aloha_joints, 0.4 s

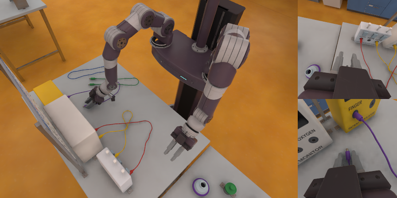R joints 4 55 42 76 26 -41 -4, 560 -291 22, 66 -34 -67, -46 -89 0, 29. L joints 23 20 39 116 -25 -42 3, 474 291 184, 74 0 -68, 0 -100 0, 28. Torso joints 778. Base. Camera 745 424 966, -42 -42 -80, -73 68 2
[0.393, 0.345, 0.681, 2.018, -0.437, -0.739, 0.060, 0.29, 0.076, 0.963, 0.732, 1.319, 0.457, -0.717, -0.075, 0.30, 0.778, 0.000, 0.000, 0.000]

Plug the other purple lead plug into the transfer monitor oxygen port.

[0.393, 0.346, 0.681, 2.018, -0.437, -0.739, 0.060, 0.29, 0.079, 0.976, 0.730, 1.308, 0.451, -0.716, -0.073, 0.30, 0.778, 0.000, 0.000, 0.000]
